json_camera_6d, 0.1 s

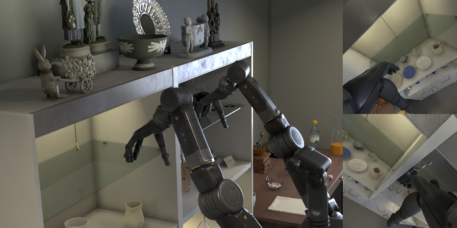R 143 34 2091, 3 97 24, -88 -9 47, 96, tips 15 -12 123, 21 106 124, 4 106 125, -13 107 122, -28 104 102. L -64 136 1708, 4 97 24, 88 8 -47, 96, tips 15 12 123, 21 -106 124, 4 -106 125, -13 -107 122, -28 -104 102. Camera 2008, -4 -97 -24
{"right": {"position": [0.143, 0.034, 2.091], "rotation": [-0.475, 0.224, -0.851, -0.879, -0.086, 0.468], "gripper": 0.096, "thumb": [0.015, -0.012, 0.123], "index": [0.021, 0.106, 0.124], "middle": [0.004, 0.106, 0.125], "ring": [-0.013, 0.107, 0.122], "little": [-0.028, 0.104, 0.102]}, "left": {"position": [-0.064, 0.136, 1.708], "rotation": [0.474, -0.229, 0.850, 0.880, 0.085, -0.467], "gripper": 0.096, "thumb": [0.015, 0.012, 0.123], "index": [0.021, -0.106, 0.124], "middle": [0.004, -0.106, 0.125], "ring": [-0.013, -0.107, 0.122], "little": [-0.028, -0.104, 0.102]}}

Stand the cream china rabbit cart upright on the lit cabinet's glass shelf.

{"right": {"position": [0.142, 0.013, 2.086], "rotation": [-0.476, 0.225, -0.850, -0.879, -0.087, 0.469], "gripper": 0.096, "thumb": [0.015, -0.012, 0.123], "index": [0.021, 0.106, 0.124], "middle": [0.004, 0.106, 0.125], "ring": [-0.013, 0.107, 0.122], "little": [-0.028, 0.104, 0.102]}, "left": {"position": [-0.066, 0.115, 1.704], "rotation": [0.474, -0.228, 0.851, 0.880, 0.086, -0.467], "gripper": 0.096, "thumb": [0.015, 0.012, 0.123], "index": [0.021, -0.106, 0.124], "middle": [0.004, -0.106, 0.125], "ring": [-0.013, -0.107, 0.122], "little": [-0.028, -0.104, 0.102]}}
